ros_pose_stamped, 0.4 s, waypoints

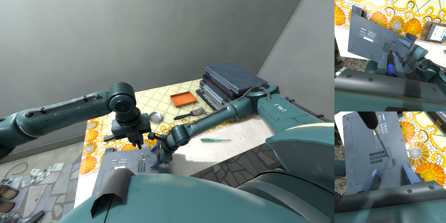R 342 -41 39, 15 56 -82, 97 -25 1, 66. L 352 0 190, 0 0 -100, -7 -100 0, 17. Base. Head -20 45. Camera 105 -28 573, 67 -24 -71, -34 -94 0
right_pose: {position: {x: 0.3423, y: -0.0411, z: 0.0390}, orientation: {x: -0.752, y: -0.586, z: -0.242, w: 0.181}}
right_gripper: {position: 0.0656}
left_pose: {position: {x: 0.3515, y: -0.0002, z: 0.1904}, orientation: {x: 0.999, y: -0.033, z: 0.000, w: 0.000}}
left_gripper: {position: 0.0166}
base: {forward: 0.0000, left: 0.0000, turn_left: 0.000}
head: {pan: -0.351, tilt: 0.784}

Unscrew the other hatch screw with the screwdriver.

right_pose: {position: {x: 0.3426, y: -0.0411, z: 0.0364}, orientation: {x: -0.752, y: -0.586, z: -0.242, w: 0.179}}
right_gripper: {position: 0.0657}
left_pose: {position: {x: 0.3536, y: -0.0023, z: 0.1864}, orientation: {x: 0.897, y: 0.441, z: 0.001, w: 0.000}}
left_gripper: {position: 0.0000}
base: {forward: -0.0001, left: 0.0000, turn_left: 0.000}
